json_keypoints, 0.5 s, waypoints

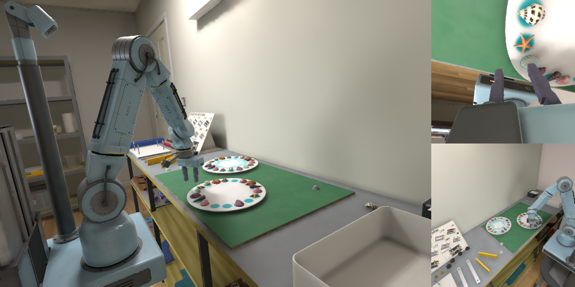R 372 154 910, 0 -1 -100, 51 -86 0, 38. Camera 58 -699 1221, 46 86 -20, 87 -49 -9
{"arm": {"points": [372.5, 154.4, 1030.0, 357.1, 178.7, 909.9, 387.0, 128.4, 910.1]}}

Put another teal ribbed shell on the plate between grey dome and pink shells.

{"arm": {"points": [416.9, 348.9, 1035.2, 389.9, 360.6, 915.3, 443.3, 336.7, 915.2]}}
